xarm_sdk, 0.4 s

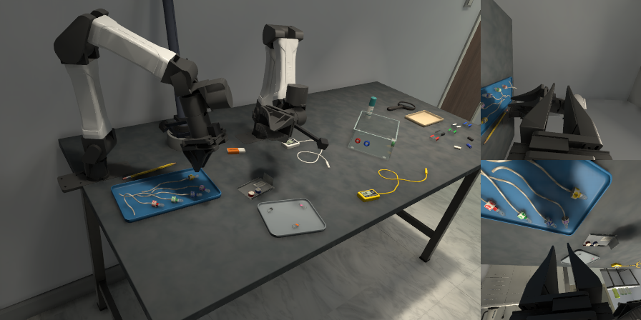R 263 -89 95, 34 20 -92, -48 87 1, 23. L 376 52 221, 24 -96 12, -6 11 99, 22. Camera 941 -508 634, -65 54 -54, 57 81 12
right.set_servo_cartesian([262.9, -89.2, 95.2, 179.5, 23.0, -151.2])
right.set_gripper_position(260)
left.set_servo_cartesian([376.0, 52.0, 220.9, 82.9, -2.0, 14.2])
left.set_gripper_position(248)

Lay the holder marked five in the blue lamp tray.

right.set_servo_cartesian([256.6, -101.5, 106.8, 180.2, 21.0, -150.5])
left.set_servo_cartesian([376.0, 52.0, 220.9, 82.9, -2.0, 14.1])
left.set_gripper_position(245)
